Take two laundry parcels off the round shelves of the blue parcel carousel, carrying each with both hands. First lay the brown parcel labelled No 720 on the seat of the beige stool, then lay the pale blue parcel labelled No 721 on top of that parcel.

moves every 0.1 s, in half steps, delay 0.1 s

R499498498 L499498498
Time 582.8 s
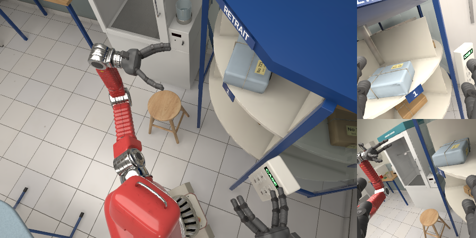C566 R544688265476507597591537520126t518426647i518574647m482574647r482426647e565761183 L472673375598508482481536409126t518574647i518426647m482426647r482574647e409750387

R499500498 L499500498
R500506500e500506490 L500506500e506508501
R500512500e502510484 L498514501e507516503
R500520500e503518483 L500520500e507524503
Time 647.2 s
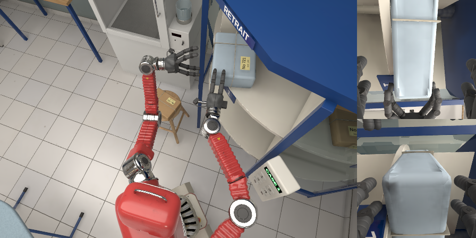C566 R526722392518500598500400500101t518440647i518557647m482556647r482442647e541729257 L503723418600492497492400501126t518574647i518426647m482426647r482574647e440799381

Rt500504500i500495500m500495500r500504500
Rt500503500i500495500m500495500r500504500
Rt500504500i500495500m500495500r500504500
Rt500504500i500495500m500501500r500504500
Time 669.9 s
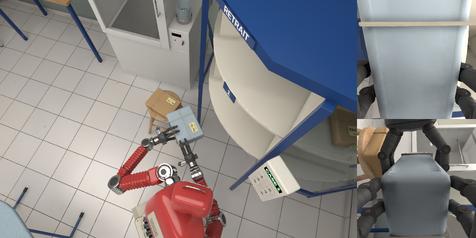C566 R480887371460500592500400500083t518449647i518549647m482549647r482449646e535920250 L470887394591492540494400494084t518548647i518448646m482449646r482549646e376880299

R451550501499478498500 L438548492499478498500e532524434
R451552503500478500500 L438550492499478498500e532522442
R453552504500478500500 L442550493499480498500e531522452
R460552504502480499500 L451548494499484498500
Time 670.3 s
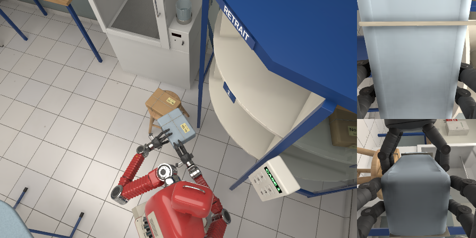C566 R469898372447501585500400501083t518449647i518549647m482549647r482449646e541914253 L456898393584493555495400494084t518548647i518448646m482449646r482549646e382883285

R468544502502484499500 L462540496501486498500
R478532502501490498500 L474530497501490498500
R486524502501494498500 L485520498501494498500
R492514500 L494512502
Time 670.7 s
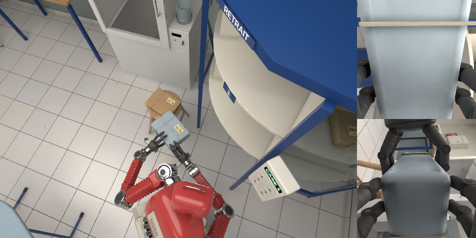C566 R462909373438501578500400502083t518449647i518549647m482549647r482449646e545907260 L446909393577494563496400495084t518548647i518448646m482449646r482549646e387887278

R496510499 L498506501
R496504499504498499500 L500500500
hold
hold
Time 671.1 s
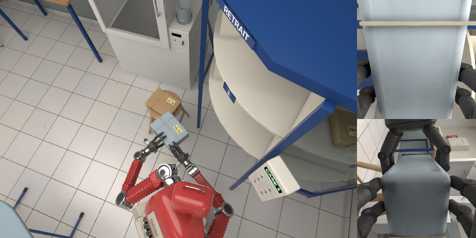C566 R460912374437501578500400501083t518449647i518549647m482549647r482450646e545906261 L445912393577493564496400494084t518548647i518448646m482449646r482549646e388889279

Rt500528498i500459492m500459492r500543493
R499496496500500500500t500514500i500479499m500480499r500521500
Rt500499500i500500501m500500501r500500501
Ri500501500m500501500r500499500
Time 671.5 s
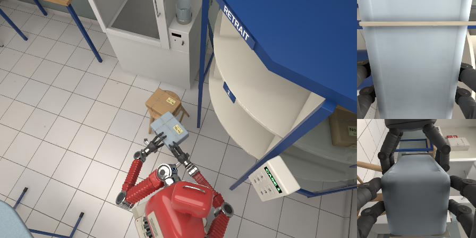C566 R461912374437501578500400501084t518448647i518549647m482549647r482449647e545906261 L445912393577493564496400494084t518548647i518448646m482449646r482549646e388890279

R499496498
Rt500500499i500500499m500500499
Rt500499500i500501500m500501500r500499500
Rt500495500i500505500m500505500r500496500
Rt500492500i500509500m500509500r500492500
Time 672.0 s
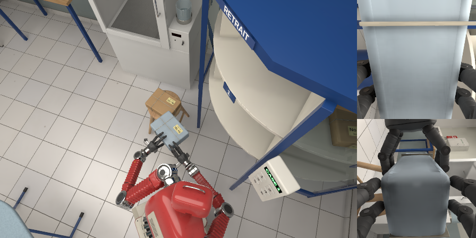C566 R460912374437501578500400501089t518446646i518551646m482551646r482446646e545906261 L445912393577493564496400494084t518548647i518448646m482449646r482549646e388889279

Rt500495500i500507500m500507500
Rt500498500m500504500r500497500
Rt500501500i500501500r500501500
hold
L498494501
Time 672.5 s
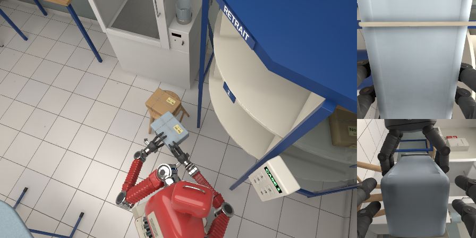C566 R460911374437501578500400501102t518441646i518559647m482559647r482440647e545906261 L445912393577493564496400494084t518548647i518448646m482449646r482549646e388890279

L497494505499498498500
R501498498 L493494514
R506498492 L489494522501496498500
R510498485 L486494533501494498500
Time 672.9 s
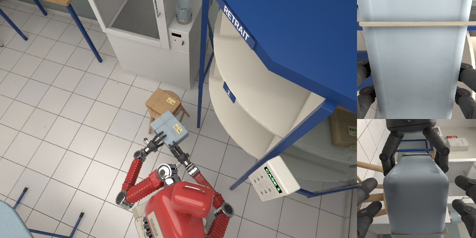C566 R461912373437501578500400501102t518441646i518559647m482559647r482441647e545906261 L444912395576493564496400494084t518548647i518448646m482449646r482549646e388890280

R517496477 L482494542499492498500
R521496472 L478494551499492498500
R525496469 L474494557501490498500
R526496466 L473494561501490498500
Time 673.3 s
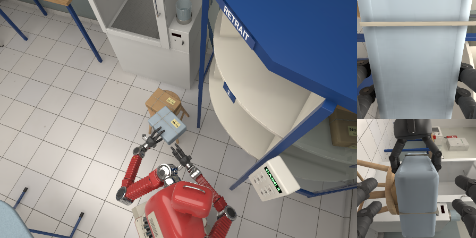C566 R465912368437501578500400501102t518441646i518559647m482559647r482441647e549908256 L440912405573493568497400494084t518548647i518448646m482449646r482549646e386892286

R528496466 L475494561501490498500i499547491m499545491r499457492
R527498468 L475494562501490498500e493512545
R523496471 L473494563499490498500e494510547
R519496476 L473494561499490498500e498512546
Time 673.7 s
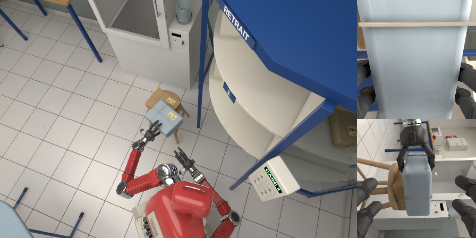C566 R471912361437501578500400501102t518441646i518559647m482559647r482441647e555909249 L435912419568493573497400493084t518548647i518448646m482449646r482549646e385896296

R512498484 L475494561501490498500e500514546
R504498491 L473494563501490498500e502514545
L475496561502490499500
R499496498 L476496556502490499500
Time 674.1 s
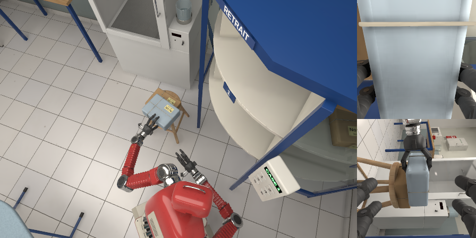C566 R473911358437501578500400501102t518441646i518559647m482559647r482441647e558909246 L429912433563493577497400493084t518548647i518448646m482449646r482549646e384898306

L480496549502490499500
L484496540502492499500
L486496533502494499500
R500496500 L488498524
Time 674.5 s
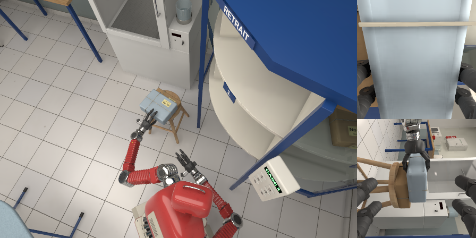C566 R473912358437501578500400501102t518441646i518559647m482559647r482441647e558909246 L425912443559493580498400492084t518548647i518448646m482449646r482549646e385900315

L493498519502496499500
L494498510
hold
hold
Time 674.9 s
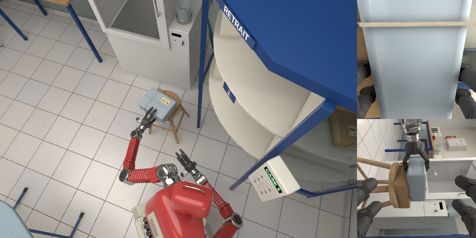C566 R473911358437501578500400501102t518441646i518559647m482559647r482441647e558909246 L424912446558493581499400492084t518548647i518448646m482449646r482549646e386900318

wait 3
R500498500
R501498502
hold
hold
L500496500
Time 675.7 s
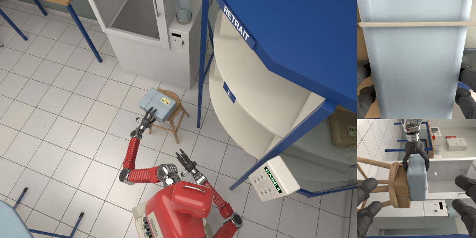C566 R473912358437501578500400501102t518441646i518559647m482559647r482441647e558908246 L424912446558493581499400492084t518548647i518448646m482449646r482549646e386900318

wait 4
L500498500500500500500t500485499i499527498m499526498r499475498
Lt500499500i500503500m500503500r500498500
Lt500501500i500499500m500499500r500501500
hold
Lt500500501i500499500m500499500
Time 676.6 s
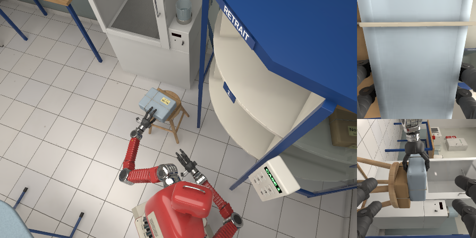C566 R473911358437501578500400501102t518441646i518559647m482559647r482441647e558908246 L424912446558493581499400492087t518550647i518447646m482448646r482551646e386900318

Lt500501500r500500501
Lt500504500i500496500m500496500r500504500
Lt500509499i500492500m500492500r500508500
Lm500493501r500508500
Lt500505500i500497500m500496500r500505500
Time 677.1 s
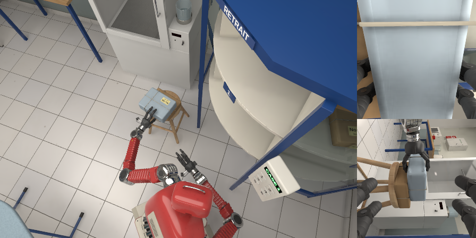C566 R473912358437501578500400501102t518441646i518559647m482559647r482441647e558908246 L424912446558493581499400492100t518556646i518441646m482442646r482556647e386901318

Li500501500
Lm500501500
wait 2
L497498497
L494498493
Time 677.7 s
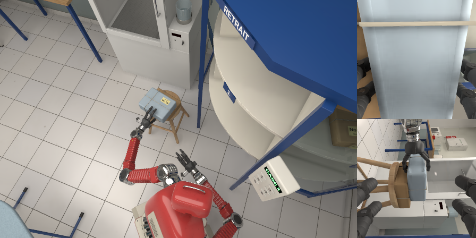C566 R473912358437501578500400501102t518441646i518559647m482559647r482441647e558908246 L424912446558493581499400492103t518559647i518440646m482440646r482560647e386901318

L491498490
L487498483
L480498472
L471496462
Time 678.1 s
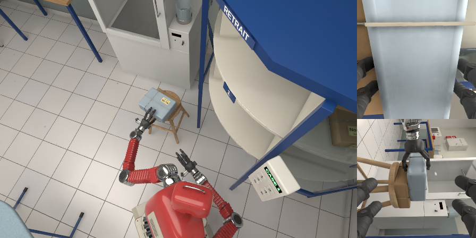C566 R473912358437501578500400501102t518441646i518559647m482559647r482441647e558908246 L422912444558493581499400492103t518559647i518440646m482440646r482560647e386900316

L466492457497500503500
L462482458486500508500
L463468469478502512500
L472456489473502515500
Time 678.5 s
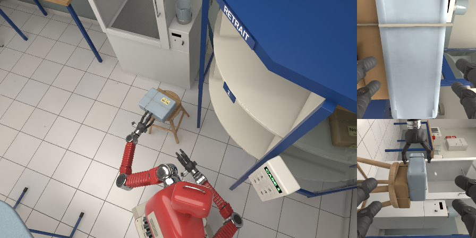C566 R473912358437501578500400501102t518441646i518559647m482559647r482441647e558908246 L415911436558498582501400497103t518559647i518440646m482440646r482560647e382894307

L489452511472502518500
L500450525472500518500
L511460534475500515500
L524474543480500511500
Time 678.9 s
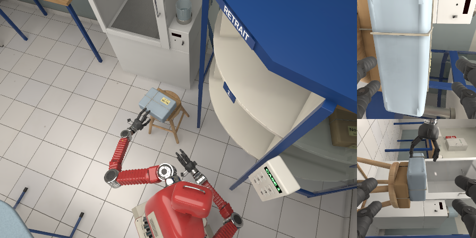C566 R473911358437501578500400501102t518441646i518559647m482559647r482441647e558908246 L412902437557522579514402517103t518559647i518440646m482440646r482560647e371866311

L532484549487500507500
L537492552
L536496550498500501500
L533498545i500502501
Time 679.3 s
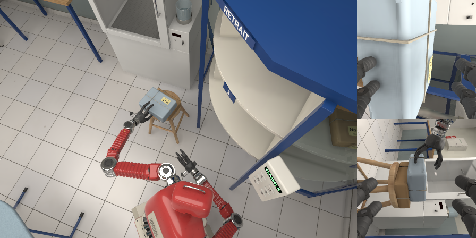C566 R473911358437501578500400501102t518441646i518559647m482559647r482441647e558908246 L418899446555534576520406527104t518559647i518439646m482439646r482560647e370851326

L526498535
L519498526m500502501
L513496517i500502501
hold
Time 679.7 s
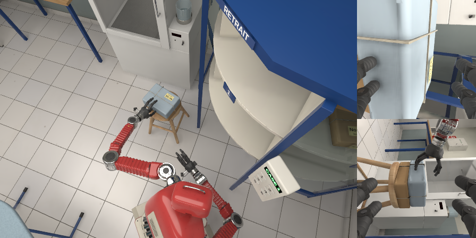C566 R473911358437501578500400501102t518441646i518559647m482559647r482441647e558908246 L424899454556535576521406528104t518559647i518439646m482440646r482560647e371851335

Li500503501
Lm500503501
hold
L496496493i500503500
L488492478502502499500m500503500
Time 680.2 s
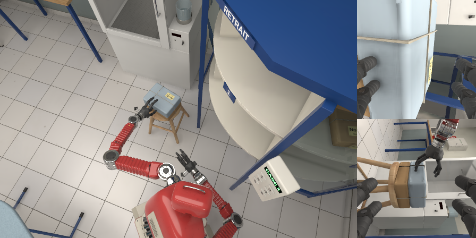C566 R473911358437501578500400501102t518441646i518559647m482559647r482441647e558908246 L425899455555534576520406528104t518559647i518440647m482440647r482560647e372851336

L479486458502506499500i500501500m500501500
L472476435500512500500i500499500
L479464421500518500500m500498500e491488428
L489458418500522500500e495502425
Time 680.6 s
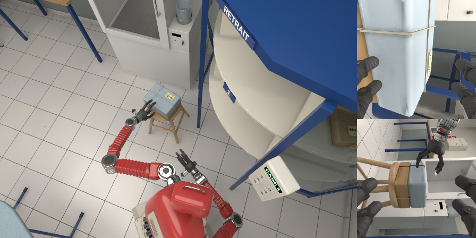C566 R473912358437501578500400501102t518441646i518559647m482559647r482441647e558908246 L421896446559534573522406526101t518559647i518442647m482442647r482560647e370850327

L499454419500522500500e497516428
L509450423500522500500e501522435
L517448425499524498500e504528443
L522446428499524498500e506538447
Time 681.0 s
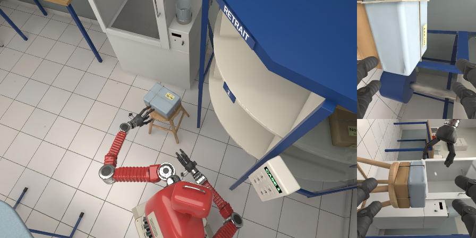C566 R473911358437501578500400501102t518441646i518559647m482559647r482441647e558908246 L421887429569534564526406522102t518559647i518441647m482441647r482560647e369851312

L527444429500522500500e509544456
L531446432500522500500e510546468
L531448438500522500500e508540477
L526456452499518498500e506528484
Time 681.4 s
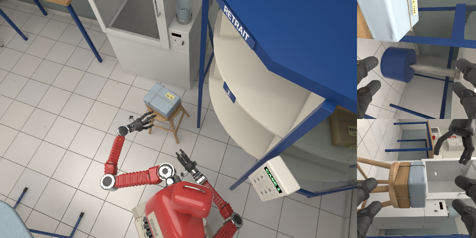C566 R473911358437501578500400501102t518441646i518559647m482559647r482441647e558909246 L427876413578534552529406518102t518559647i518441647m482441647r482560647e371859301

L520468466499512498500e504516493
Le502508499
hold
L500498500
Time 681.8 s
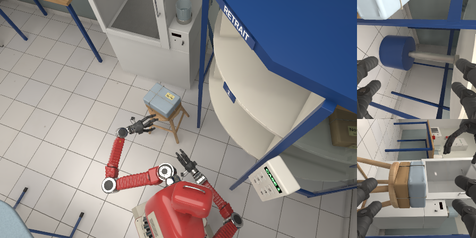C566 R473911358437501578500400501102t518441646i518559647m482559647r482441647e558908246 L431869406583534545530406516102t518559647i518441647m482441647r482560647e372863299

hold
hold
hold
hold
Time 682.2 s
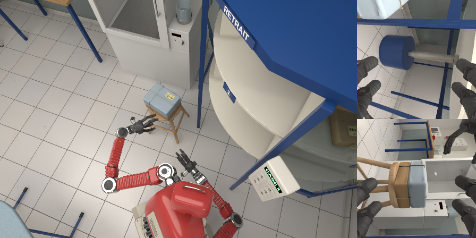C566 R473911358437501578500400501102t518441646i518559647m482559647r482441647e558908246 L431869406583534544530406516102t518559647i518441647m482441647r482560647e372863299

hold
hold
hold
hold
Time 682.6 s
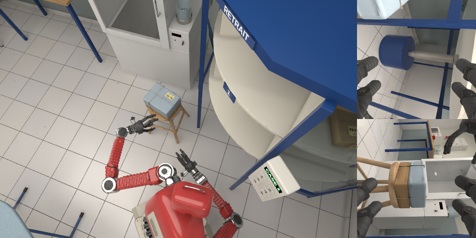C566 R473911358437501578500400501102t518441646i518559647m482559647r482441647e558908246 L431869406583534544530406516102t518559647i518441647m482441647r482560647e372863299

done
